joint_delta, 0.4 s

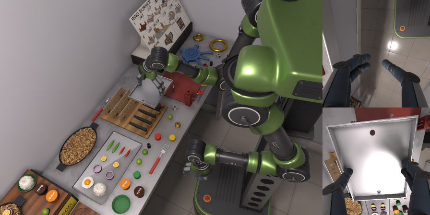R joints -22 9 118 -21 -92 -153, 515 -84 1013, 0 0 -100, -98 20 0, 113, tips 0 -64 147, 12 65 148, -12 65 148. L joints 2 -39 128 -6 -107 -11, 228 232 830, 35 -2 -93, -92 15 -35, 26, tips 0 22 145, 12 -21 146, -12 -21 146. Torso joints 685. Base. Camera 117 700 2011, 25 -54 -80, -95 -30 -9

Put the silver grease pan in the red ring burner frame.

R500501500500499500513t500465482i500534483m500537480 L500500500500500500501t500500500i500499500m500499500 B493487500
